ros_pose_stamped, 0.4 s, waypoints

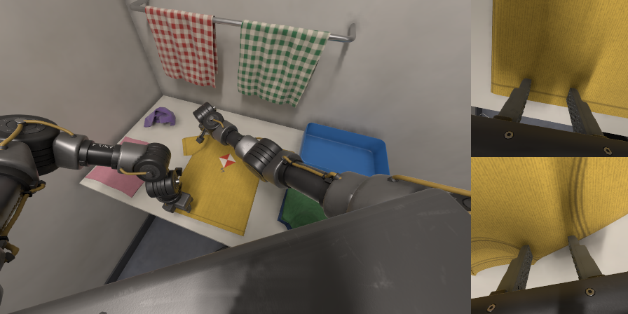R 698 -80 20, 27 -20 -94, 56 83 -1, 50. L 379 127 17, 0 0 -100, -56 -83 0, 50. Base. Head -15 56. Camera 119 -18 679, 54 -14 -83, -26 -97 0
right_pose: {position: {x: 0.6980, y: -0.0796, z: 0.0205}, orientation: {x: 0.285, y: 0.943, z: -0.057, w: 0.163}}
right_gripper: {position: 0.0500}
left_pose: {position: {x: 0.3794, y: 0.1266, z: 0.0167}, orientation: {x: 0.957, y: -0.292, z: -0.002, w: 0.001}}
left_gripper: {position: 0.0500}
base: {forward: 0.0000, left: 0.0000, turn_left: 0.000}
head: {pan: -0.261, tilt: 0.977}

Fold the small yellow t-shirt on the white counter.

right_pose: {position: {x: 0.6986, y: -0.0797, z: 0.0188}, orientation: {x: 0.285, y: 0.943, z: -0.056, w: 0.164}}
left_pose: {position: {x: 0.3796, y: 0.1264, z: 0.0159}, orientation: {x: 0.957, y: -0.292, z: -0.001, w: 0.001}}
base: {forward: 0.0003, left: 0.0000, turn_left: 0.000}
head: {pan: -0.260, tilt: 0.976}
